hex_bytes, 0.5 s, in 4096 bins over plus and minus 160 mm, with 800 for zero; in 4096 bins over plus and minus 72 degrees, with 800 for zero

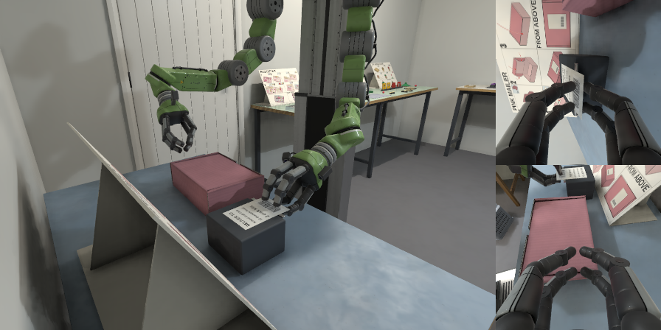R -197 242 799, 35 71 -61, -86 -1 -51, 4, tips 18 -10 147, 18 10 146, -18 10 146, -18 -10 146. L 51 291 526, -72 43 -55, 34 91 26, 8, tips 18 12 147, 18 -12 147, -18 -13 146, -18 12 147. Base. Camera 1169, -1 36 93, 100 2 0

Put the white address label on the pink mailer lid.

800800800800800800F788008008008008008008008008008008008007FA78875E800800800FFF8007C67FF8008047F380085A7FD8007C67FD800800800
